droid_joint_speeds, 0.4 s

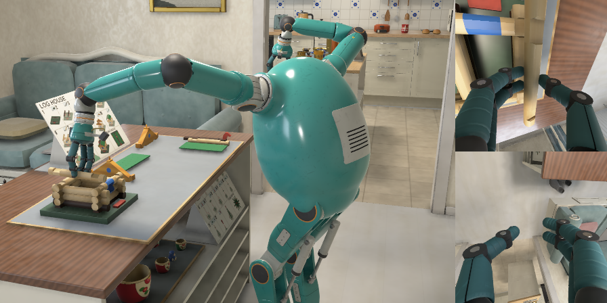R joints 69 113 -26 122 105 -90 8, 402 -394 286, 28 -11 -95, 83 52 19, 34, tips 0 -26 145, 12 25 147, -12 25 147. L joints 82 120 -88 85 -85 73 102, 291 738 142, -12 31 -94, -40 85 33, 18, tips 0 18 145, 12 -17 147, -12 -17 146. Torso joints 434. Base. Camera -1025 1526 669, 64 -71 -30, -74 -67 -1

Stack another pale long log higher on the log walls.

[0.00, 0.00, 0.00, 0.00, 0.00, 0.00, 0.00, 0.73, 0.000, 0.000, 0.000, 0.000, 0.000, 0.000, 0.000, 0.000, 0.000, -0.07, -0.07, -0.05, 0.02, -0.03, -0.05, 0.09, 0.98, 0.000, 0.000, 0.000, 0.000, 0.000, 0.000, 0.000, 0.000, 0.000, 0.000, 0.000, 0.000, 0.000]
